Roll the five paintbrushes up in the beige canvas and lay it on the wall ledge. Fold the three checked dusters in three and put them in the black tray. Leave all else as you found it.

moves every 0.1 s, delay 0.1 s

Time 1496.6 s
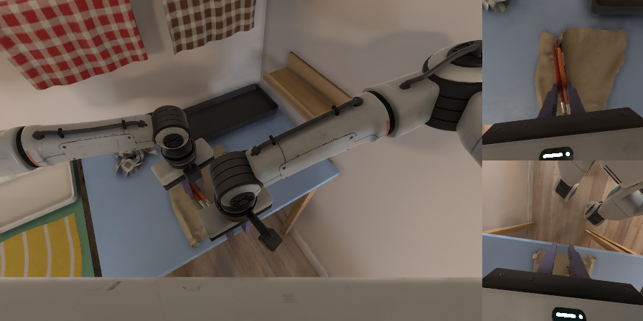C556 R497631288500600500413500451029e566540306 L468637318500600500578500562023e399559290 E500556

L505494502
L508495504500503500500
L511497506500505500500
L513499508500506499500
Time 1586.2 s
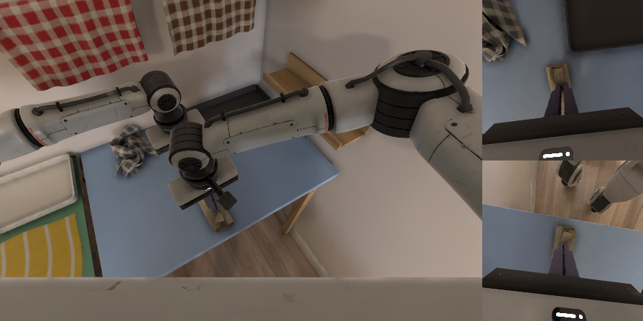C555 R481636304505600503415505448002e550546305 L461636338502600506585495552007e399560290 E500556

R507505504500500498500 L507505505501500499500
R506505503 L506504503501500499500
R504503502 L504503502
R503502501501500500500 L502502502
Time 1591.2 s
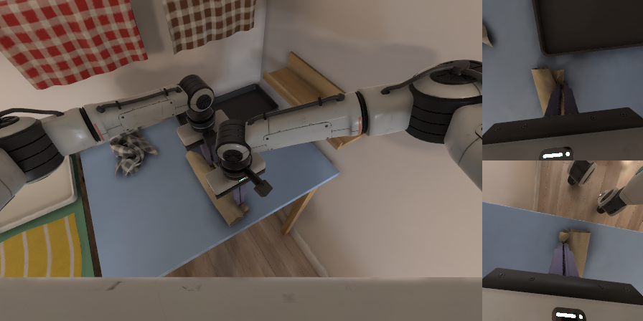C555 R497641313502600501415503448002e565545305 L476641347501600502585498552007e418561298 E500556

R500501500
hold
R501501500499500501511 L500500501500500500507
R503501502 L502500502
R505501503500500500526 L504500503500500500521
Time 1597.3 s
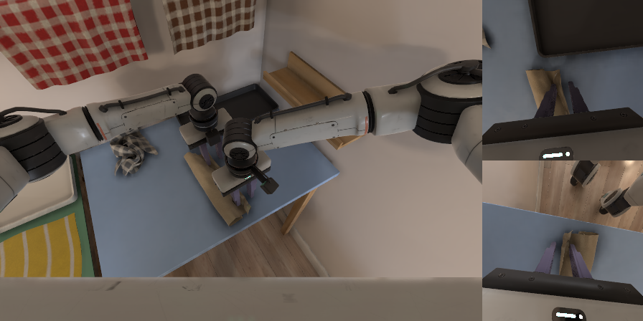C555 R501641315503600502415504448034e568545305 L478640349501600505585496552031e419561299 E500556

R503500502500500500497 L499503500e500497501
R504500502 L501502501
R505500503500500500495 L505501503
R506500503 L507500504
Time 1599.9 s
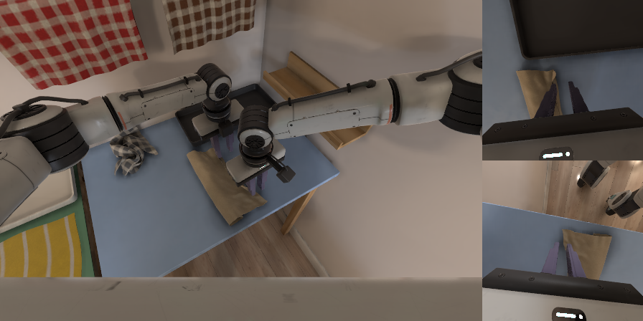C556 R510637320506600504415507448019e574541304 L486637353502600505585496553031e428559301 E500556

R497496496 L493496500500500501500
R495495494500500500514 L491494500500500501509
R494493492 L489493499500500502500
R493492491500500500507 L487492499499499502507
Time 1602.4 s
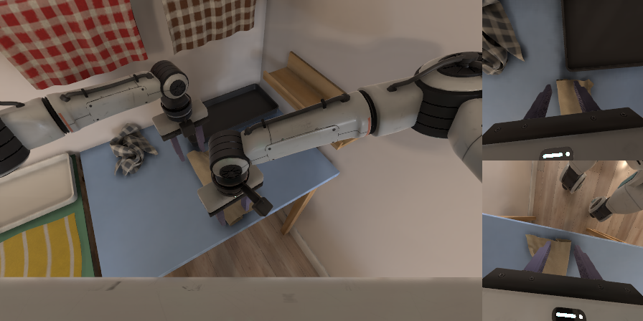C556 R494635301500600500416500446060e565543305 L461635350499600502584500554057e409557297 E500556

R500503499 L501503500
hold
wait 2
R500501500 L500501500
R500503500 L499503500
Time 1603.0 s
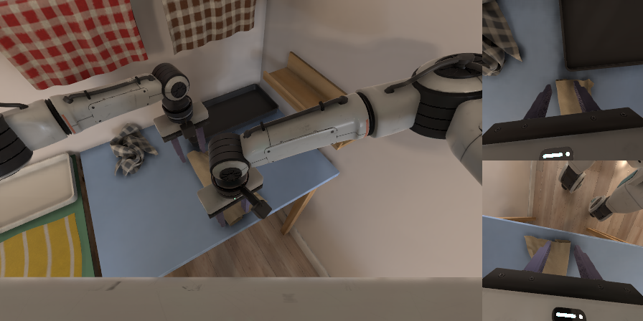C556 R494636300500600500415500447060e565544305 L462637350499600502585500553057e410557297 E500556

R500505500 L499505500
R500506500 L500506500
R500506500 L500506500
R499506500 L500506500
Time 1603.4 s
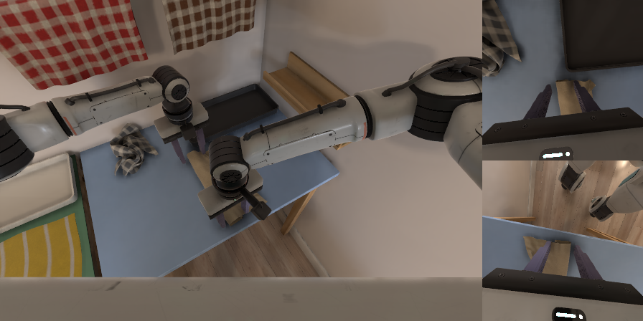C556 R494638300500600500415500447060e565545305 L461638350499600502585500553057e410558297 E500556

R499505499 L500506500
R500505499 L500505500
R500506500 L500505500
hold
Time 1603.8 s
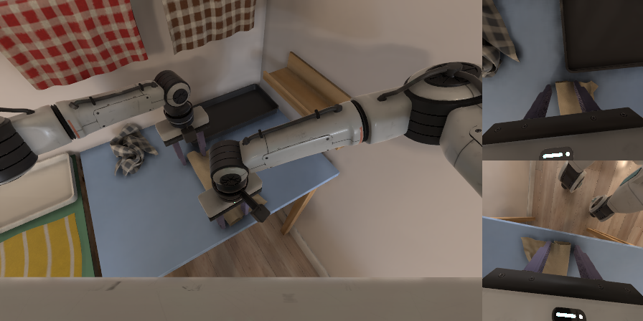C556 R494641300500600500415500447060e564546305 L461641350499600502585500553057e410559296 E500556

hold
L500500500
hold
R501500500500501500486 L500500500499500500489
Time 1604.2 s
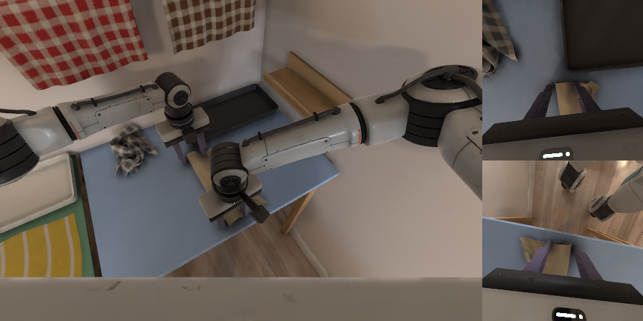C556 R494642300500600500415500447060e564547305 L461642350499600502585500553057e410560296 E500556

hold
L500500500
hold
hold
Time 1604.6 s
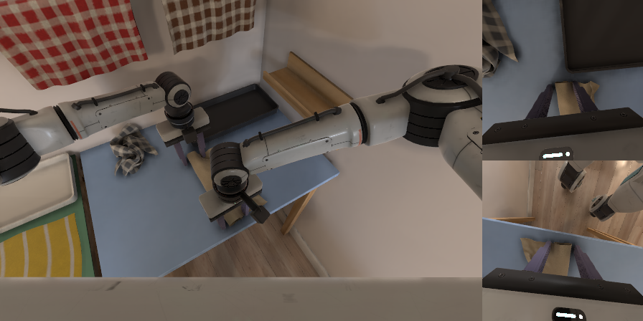C556 R494642300500600500415500447050e564547305 L461642350499600501585500553046e411560296 E500556

hold
R499500500500500500490 L500500500500500500488
R499500500500500500490
R500500500500500500497
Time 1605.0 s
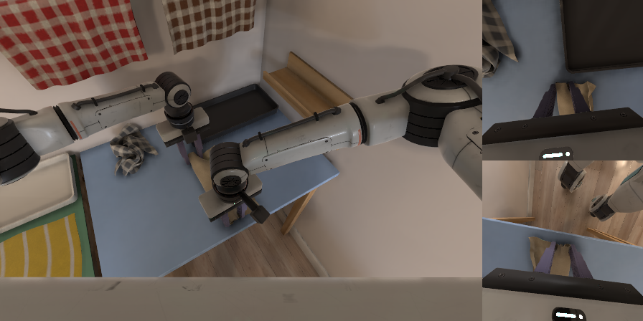C556 R494642300500600500415500447036e564547305 L461642350499600501585500553034e411560296 E500556

hold
R500501500500500500490 L500500500500500500490
L500500500500500500490
R500500500500500500497 L500500500500500500497
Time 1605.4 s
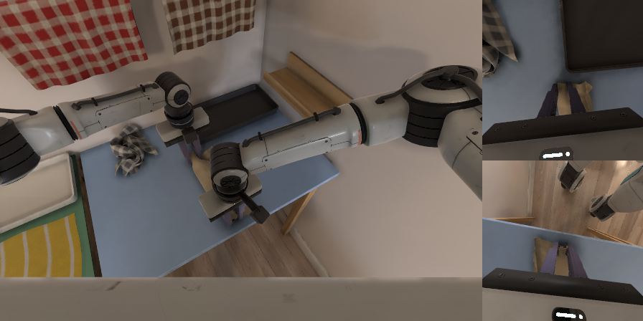C556 R494642300500600500415500447023e564547305 L461642350499600501585500553024e411560296 E500556

hold
hold
hold
hold
R500500500500500500490 L500500500500500500490
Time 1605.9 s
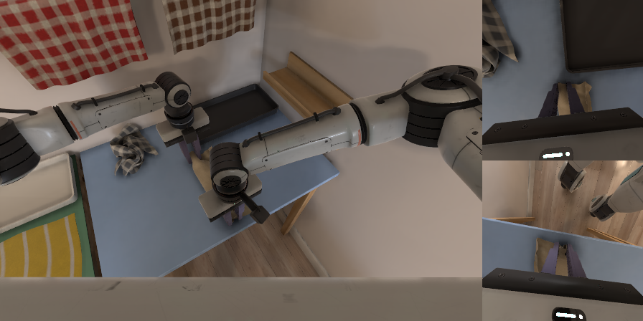C556 R494642300500600500415500447020e564547305 L461642350499600501585500553021e411560296 E500556

R500500500500500500490 L500500500500500500490
R500500500500500500495 L500500500500500500494
R500500500500500500495 L500500500500500500494
hold
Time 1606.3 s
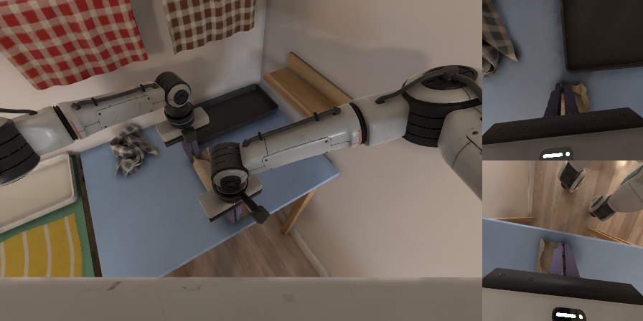C556 R494642300500600500415500447004e564547305 L461642350499600501585500553008e411560296 E500556

hold
hold
hold
hold
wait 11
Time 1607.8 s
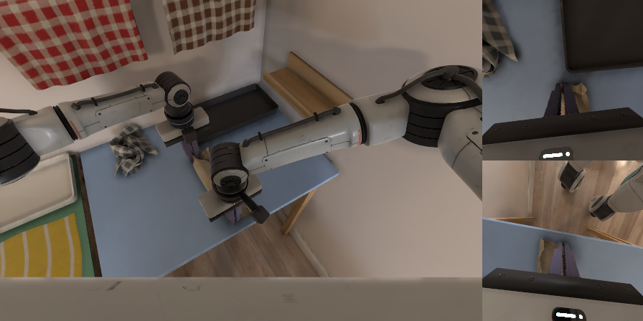C556 R494642300500600500415500447004e564547305 L461642350499600501585500553008e411560296 E500556

hold
hold
hold
hold
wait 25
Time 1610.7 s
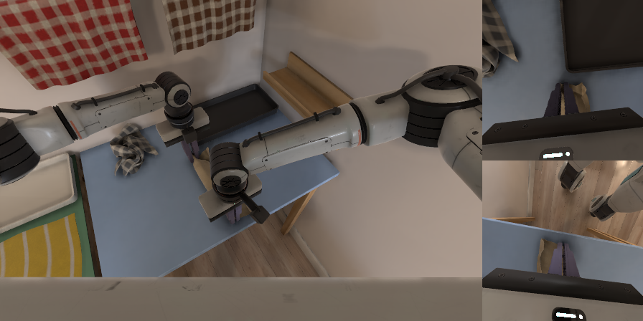C556 R494642300500600500415500447004e564547305 L461642350499600501585500553008e411560296 E500556

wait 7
L499500500500500500505
hold
L500501500
hold
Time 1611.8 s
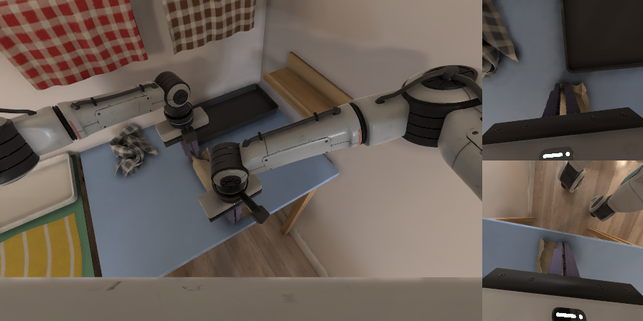C556 R494642300500600500415500447004e564547305 L461642350499600501585500553013e411560296 E500556

L501500500500500500513
L500500500
hold
hold
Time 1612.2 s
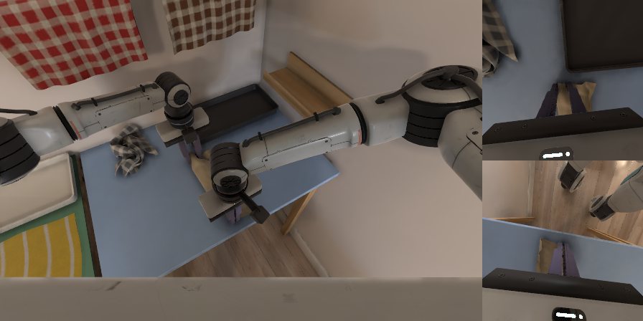C556 R494642300500600500415500447004e564547305 L461642350499600501585500553026e411560296 E500556

hold
L500500501
L499501502
hold
hold
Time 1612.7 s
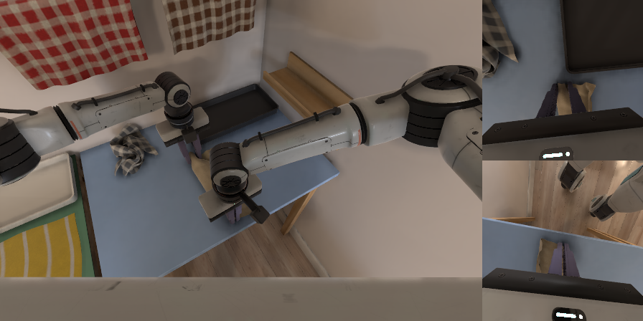C556 R494642300500600500415500447004e564547305 L461642350499600501585500553026e411560296 E500556

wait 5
L500501500
hold
L500502500
L500503500500500500493
hold
L500502500
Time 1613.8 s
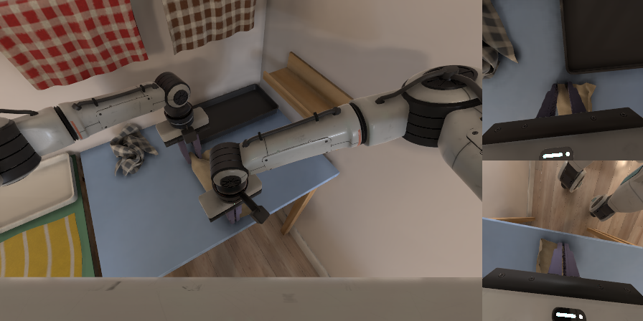C555 R494642300500600500415500447004e564547305 L461642351499600501585500553026e411560296 E500556

hold
L499502500500500500493
hold
hold
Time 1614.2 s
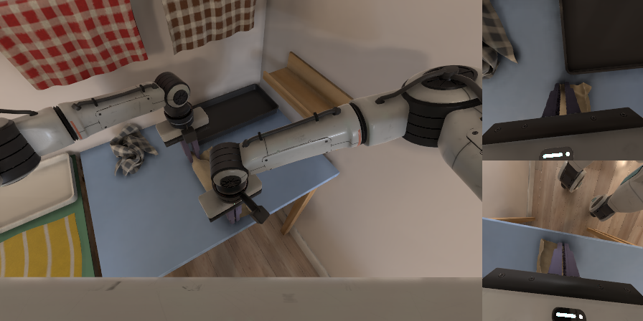C555 R494642300500600500415500447004e564547305 L461642351500600501585500553012e411560296 E500556

hold
L499503499500500501494
L499502499500500501494
hold
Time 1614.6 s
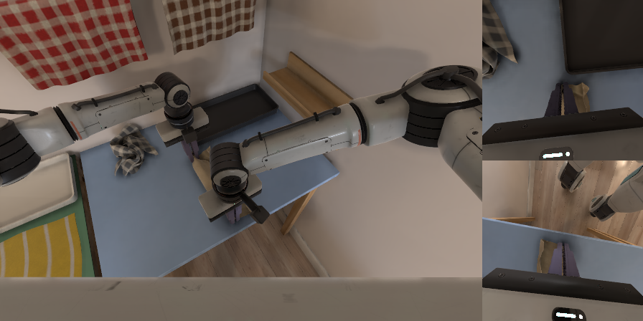C555 R494642300500600500415500447004e564547305 L461642351499600502585500553007e411560296 E500556

hold
hold
L499503500
hold
hold
L499502500
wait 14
